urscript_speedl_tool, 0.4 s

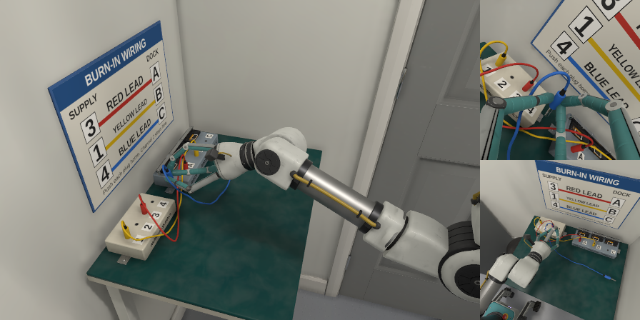R -164 528 644, -87 42 26, 16 -26 95, 7, tips 0 -16 199, 5 5 197, -5 5 197. Base. Camera 669, 0 60 80, 100 0 0

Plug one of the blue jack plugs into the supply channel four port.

speedl(in_tool([0.001, -0.005, 0.089, -0.06, 0.08, 0.55]), a=5)
rq_move(242)
set_thumb([0.000, -0.002, 0.002])
set_index([-0.027, 0.017, -0.005])
set_middle([0.027, 0.013, -0.007])
set_base([0.000, 0.000, 0.000])
